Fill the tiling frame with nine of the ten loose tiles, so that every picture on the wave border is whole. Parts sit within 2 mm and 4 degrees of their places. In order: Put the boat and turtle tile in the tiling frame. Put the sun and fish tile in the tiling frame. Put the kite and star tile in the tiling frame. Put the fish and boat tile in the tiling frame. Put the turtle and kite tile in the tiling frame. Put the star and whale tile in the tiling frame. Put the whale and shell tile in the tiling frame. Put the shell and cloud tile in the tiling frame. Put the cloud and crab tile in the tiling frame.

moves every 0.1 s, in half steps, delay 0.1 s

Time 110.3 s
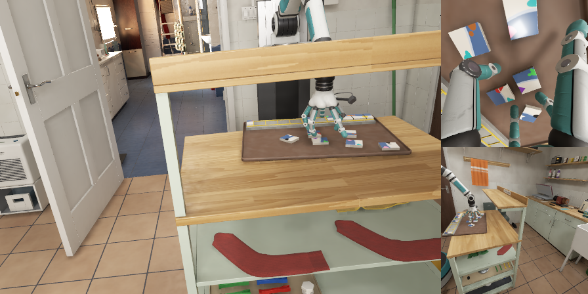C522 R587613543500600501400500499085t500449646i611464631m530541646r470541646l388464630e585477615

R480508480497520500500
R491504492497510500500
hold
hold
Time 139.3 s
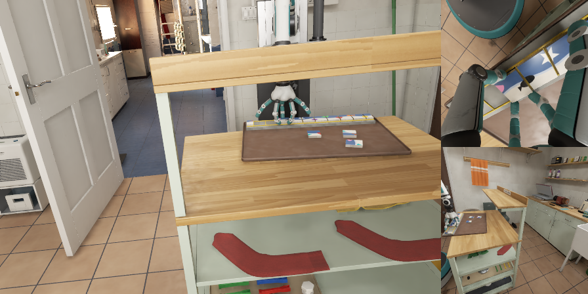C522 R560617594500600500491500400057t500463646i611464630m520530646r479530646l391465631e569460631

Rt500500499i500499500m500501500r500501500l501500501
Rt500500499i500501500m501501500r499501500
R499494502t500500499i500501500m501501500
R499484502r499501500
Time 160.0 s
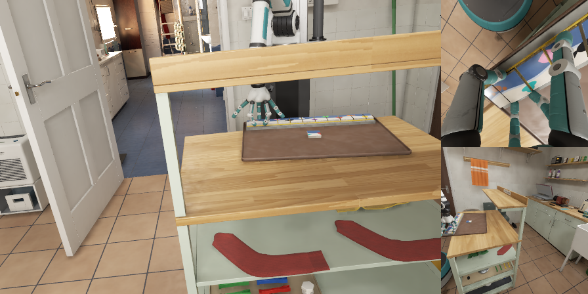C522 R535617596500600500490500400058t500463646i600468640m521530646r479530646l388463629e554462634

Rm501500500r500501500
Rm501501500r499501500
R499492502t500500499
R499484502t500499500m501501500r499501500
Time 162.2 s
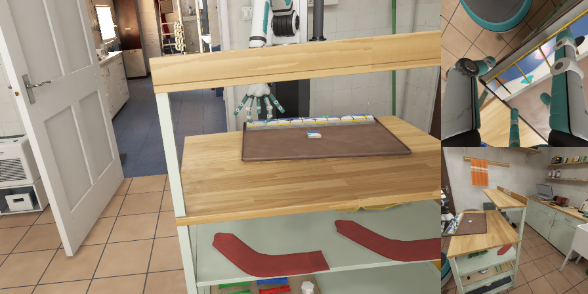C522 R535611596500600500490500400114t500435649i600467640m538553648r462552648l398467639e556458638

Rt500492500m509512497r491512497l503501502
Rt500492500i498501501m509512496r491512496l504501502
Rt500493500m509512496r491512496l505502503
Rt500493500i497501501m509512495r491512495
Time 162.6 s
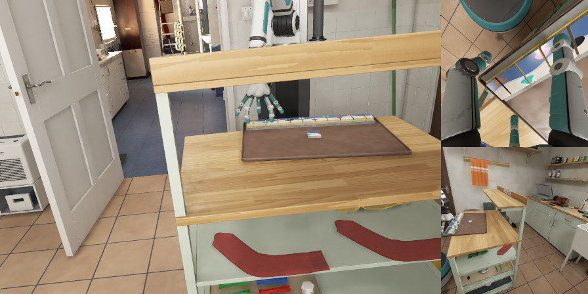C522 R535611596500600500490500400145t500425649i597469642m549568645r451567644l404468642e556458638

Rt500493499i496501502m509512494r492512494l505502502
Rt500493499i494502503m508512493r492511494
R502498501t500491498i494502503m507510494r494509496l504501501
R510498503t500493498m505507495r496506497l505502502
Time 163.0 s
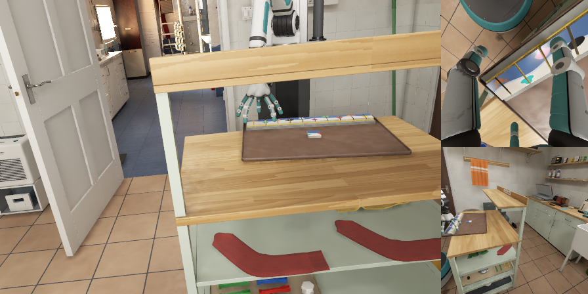C522 R535611596500600500490500400158t500414648i591471645m561584637r440583637l410471645e556458638

R522500505i496501501m504505497r496505497l506502502
R540500508i497501501m503504497r496505497l506502502
R562498511i496501501m503504498r497505497l505502501
R580498514i496501501m503504497r497504497l505502501
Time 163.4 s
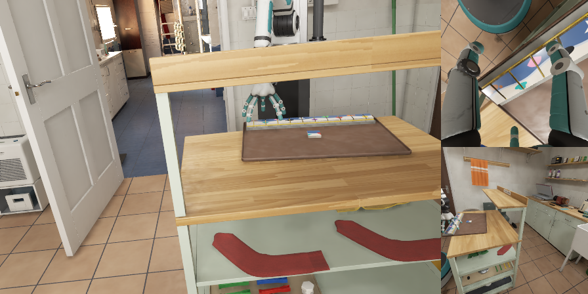C522 R544611597500600500490500400158t500410646i586472646m565590633r435589634l417473647e560456638

R593498514i496501501m503504497r497504497l505501501
R599500517i496501501m503504497r497504497l505501501
R599504519501498498500i496501501l505501500
R598512518i496501500m501501499r498502498l504502500
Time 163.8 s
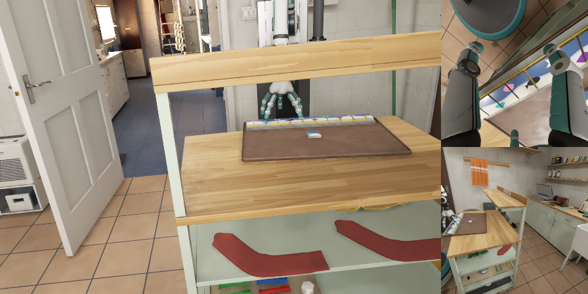C522 R562611600499600500490500400158t500410646i582473648m569595630r432593631l422475648e569454638

R595518515i496501500l504502500
R583520513i496501500l505502500
R570518513i495502500l505501500
R549516510i495502500l505501500
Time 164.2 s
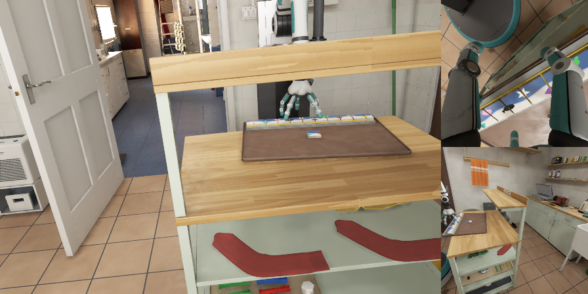C522 R582615603499600501491500400158t500410646i576475648m569595629r431594630l428477648e581455635

R528516508i495502500l505501500
R510518503498498499500i495502500l505502499
R502518501i495502500l504502499
R499512502i495502500l504502499
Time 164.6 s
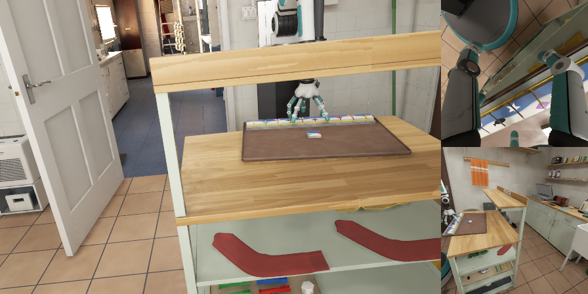C522 R588619604500600500492500400158t500410646i570477648m569595629r431594630l435479647e586458632

R499508502i495501499
Ri496501499
Ri496501499
hold
hold
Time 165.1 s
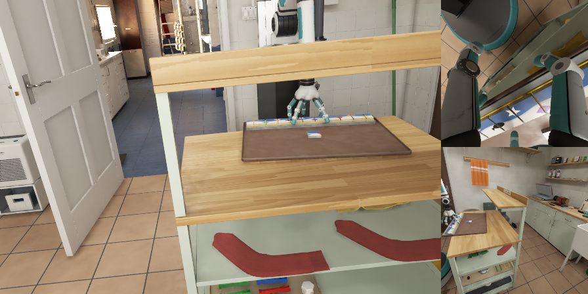C522 R588621604500600500492500400158t500410646i562480647m569595629r431594630l438480647e586460630

R497500497
R497500492
R497498485
R497498476
R496498468
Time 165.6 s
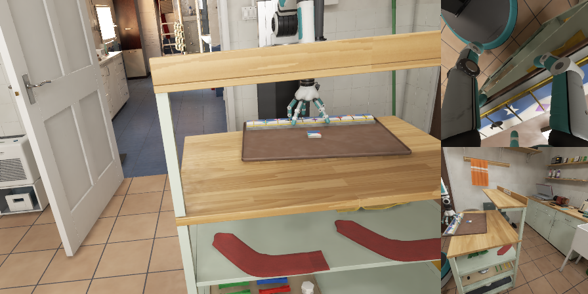C522 R588621602500600500492500400158t500410646i562480647m569595629r431594630l438480647e586460629

R495498454i501503500l500504500
R494498437i500510500l501511500
R492498420i497512501l504512501
R492498414i495512501l507513501
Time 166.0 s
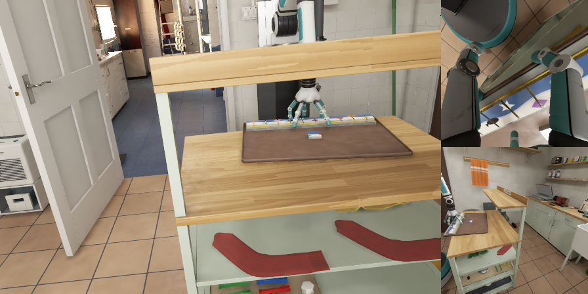C522 R587621595500600501492501400158t500410646i563471646m569595629r431594630l438470646e585463627

R493496413i493513501l508513501
R493498410i491514501l509514500
R492498411
R492496411
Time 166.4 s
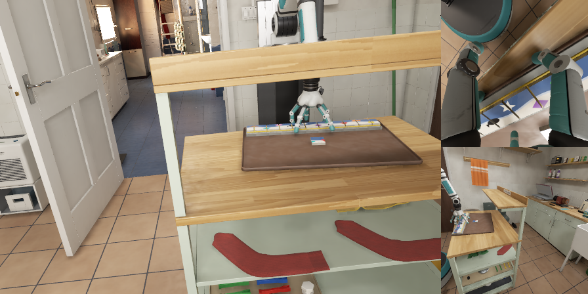C522 R586621579500600502492502400158t500410646i562473646m569595629r431594630l439472646e584467622

R492496411
R492498417
R493498425
R495496435
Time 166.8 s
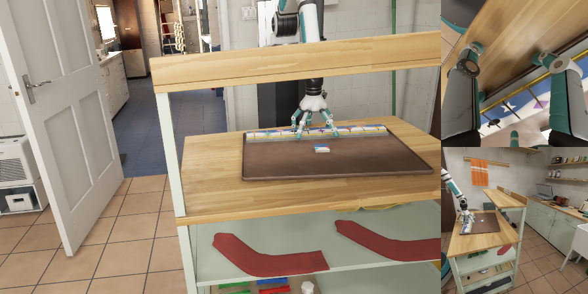C522 R584621563500600502492502400158t500410646i562474647m569595629r431594630l440474646e583473618

R494496445
R495498459
R497496473
R498496487
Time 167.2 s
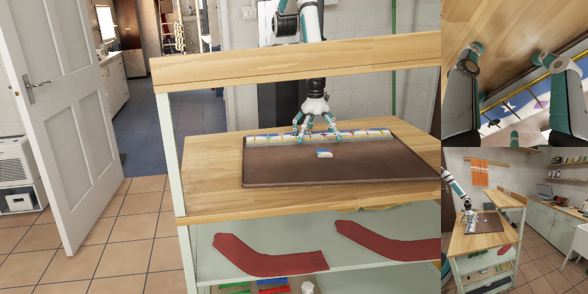C522 R583621554500600502492502400158t500410646i562475647m569595629r431594630l440475646e582478615

R498494496
R499490502
R500486506
R499474504i501503499l497504500
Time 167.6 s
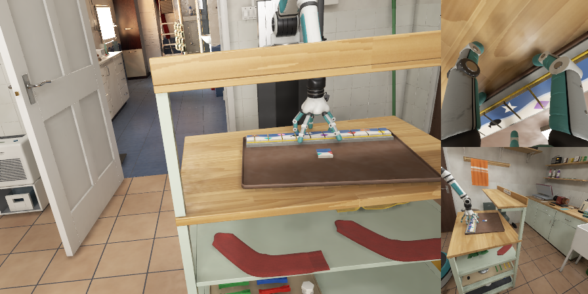C522 R583621555500600501492501400158t500410646i561478647m569595629r431594630l440477646e582477615

R499468504i505502499l491503500
R499478504i510501498l488502500
R499490504i504499499l494499500
Ri500499500l501498500
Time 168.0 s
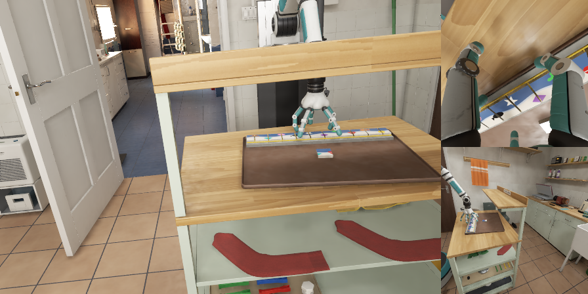C522 R583616555500600500492500400158t500410646i563481646m569595629r431594630l435482647e582473618

Ri497499501l504498500
Rl504499500
hold
R499494504t500504500i544485487m482475517r518476517l457485487
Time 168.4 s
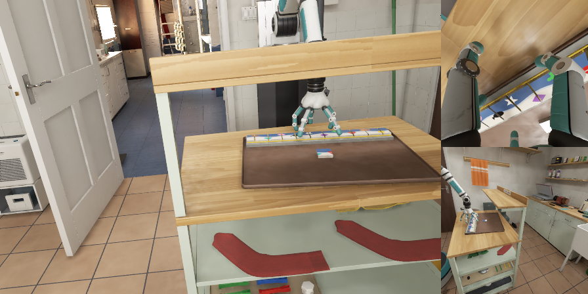C522 R583616555500600500492500400158t500410646i563480646m569595629r431594630l436480647e582473618

R498484509t500507500i550483483m480472517r520473517l450483482
R498464517t500509500m481474513r519475513
R498442527t500509500m489484504r511484504
R497420537t500507500m492489501r508489501
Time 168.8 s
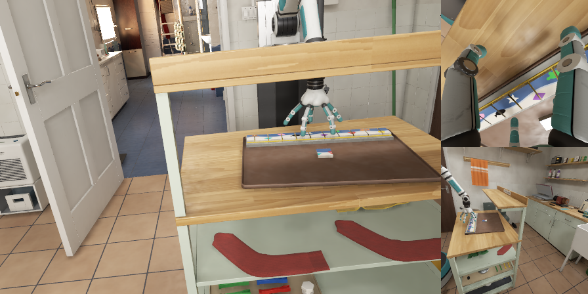C522 R583613557500600500492500400154t500417647i609465633m551570645r449570646l391465632e582469621

R496402544m493491500r507490500l499500499
R498402546t500503500m493491500r507491500
R497414540t500503500m493491500r507491500
R498434530t500505500m497495500r503496500
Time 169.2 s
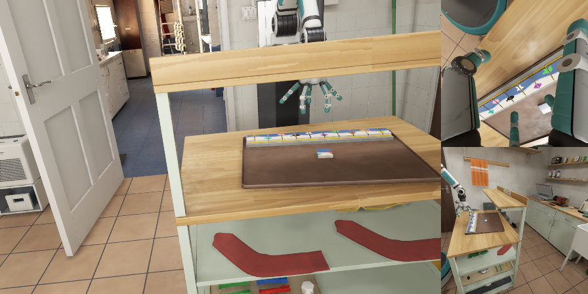C522 R583593566500600499492499400127t500425647i612464630m541556646r459556647l387463629e582455635

R499456520t500508500m497496500r503496500
R498478511t500510500
R498492506t500501500m498497500
Rt500509500i499500501m493491500r507490500l504501503
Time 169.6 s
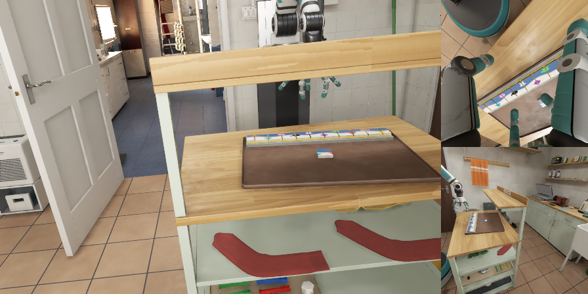C522 R583583570500600500492500400111t500434647i612464630m537550646r463550647l387463629e582449644

R499498502t500500499i501500499m500500501r500499500l500500501
Rt500503500m501502500r499502500
Rm503504500
Rt500502500i502499498
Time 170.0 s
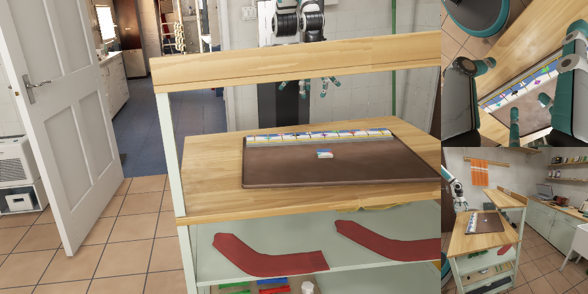C522 R583583570500600500492500400105t500437646i611464631m535548647r465547647l388464630e582449644

hold
hold
hold
hold
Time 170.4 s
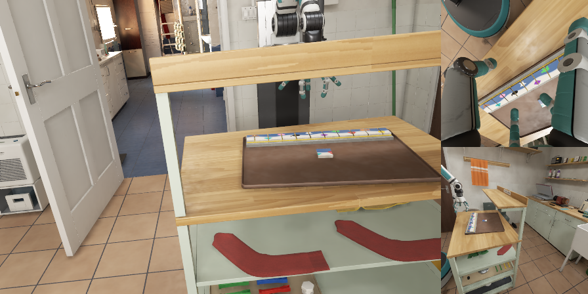C522 R583583570500600500492500400106t500439646i613463629m536549647r464550647l388464629e582449644

hold
hold
hold
hold
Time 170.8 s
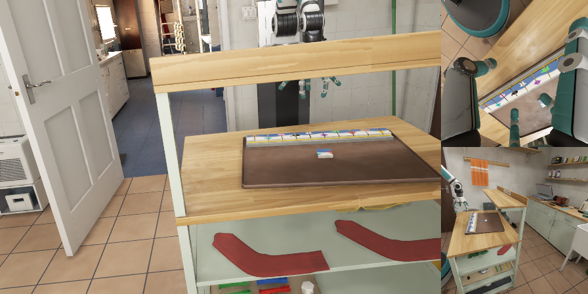C522 R583583570500600500492500400106t500439646i613463629m536549647r464550647l388464629e582449644

hold
hold
hold
hold
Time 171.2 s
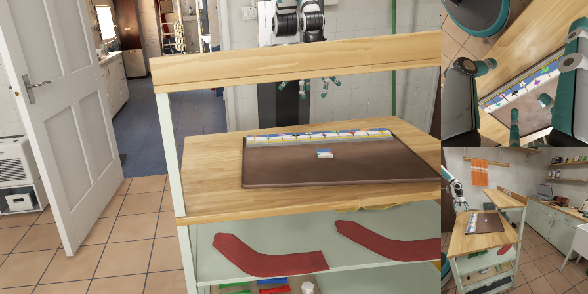C522 R583583570500600500492500400106t500439646i613463629m536549647r464550647l388464629e582449644

done
